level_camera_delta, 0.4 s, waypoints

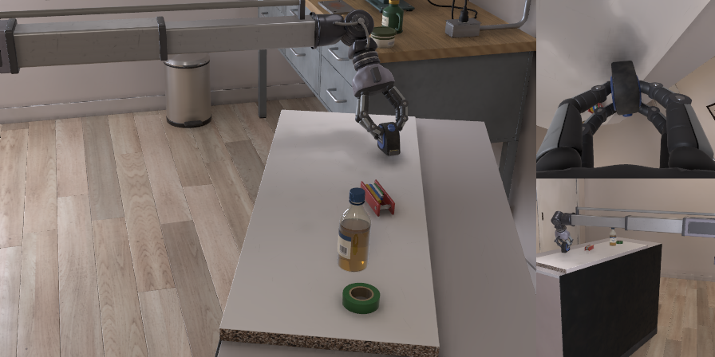R 273 723 1628, 28 78 -56, 96 -18 22, 27, tips 19 -21 146, 18 21 146, -18 23 146, -18 -20 146. Camera 818, 0 46 89, 100 -1 0

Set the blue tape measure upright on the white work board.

R360491522490472504485t500517494i500476491m500476490r500523490
